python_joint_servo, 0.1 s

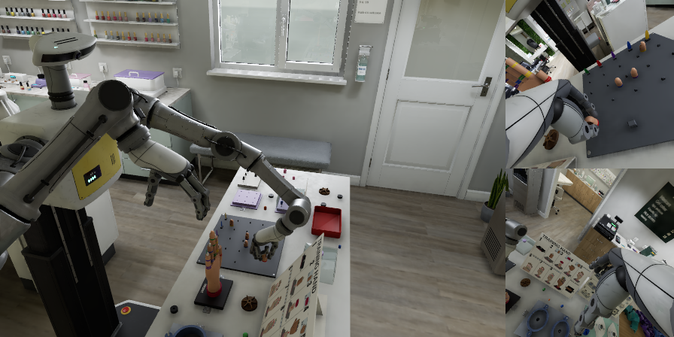R joints 70 75 -25 117 -100 102 -127, 515 -260 523, 0 0 -100, 100 0 0, 104, tips 9 -10 133, 25 112 135, 7 113 135, -11 113 131. L joints 76 17 -133 26 -21 88 20, 631 130 48, 0 0 -100, 97 24 0, 13, tips 16 -33 134, 25 -61 135, 7 -64 135, -11 -45 64. Torso joints 835. Base. Camera 811 -812 951, -20 85 -49, 97 24 1
right.servo_j([1.216, 1.314, -0.441, 2.046, -1.740, 1.772, -2.225])
right.gripper.move(0.104)
right.move_thumb(0.009, -0.010, 0.133)
right.move_index(0.025, 0.112, 0.135)
right.move_middle(0.007, 0.113, 0.135)
right.move_ring(-0.011, 0.113, 0.131)
left.servo_j([1.325, 0.290, -2.329, 0.455, -0.363, 1.537, 0.353])
left.gripper.move(0.013)
left.move_thumb(0.016, -0.033, 0.134)
left.move_index(0.025, -0.061, 0.135)
left.move_middle(0.007, -0.064, 0.135)
left.move_ring(-0.011, -0.045, 0.064)
torso.move(0.835)
base.move(0.000, 0.000, 0.000)

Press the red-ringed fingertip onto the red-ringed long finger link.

right.servo_j([1.216, 1.314, -0.441, 2.045, -1.740, 1.772, -2.226])
left.servo_j([1.326, 0.296, -2.306, 0.460, -0.384, 1.543, 0.359])
left.gripper.move(0.000)
left.move_thumb(0.016, -0.039, 0.132)
left.move_index(0.025, -0.058, 0.134)
left.move_middle(0.007, -0.061, 0.134)
left.move_ring(-0.011, -0.046, 0.062)
